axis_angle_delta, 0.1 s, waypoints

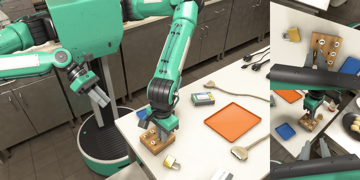R 540 -87 174, 60 43 -67, 76 -57 31, 26. L 689 60 51, 0 -1 -100, -98 -21 0, 11. Camera 1091 -171 627, -74 28 -61, 41 91 -10

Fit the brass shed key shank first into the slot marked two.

right position: 0.0 -0.1 0.0; rotation: -0.17 -0.81 -0.56 0.2
left position: 0.0 0.0 -0.1; rotation: 0.34 0.41 0.85 0.4; gripper: 2.2
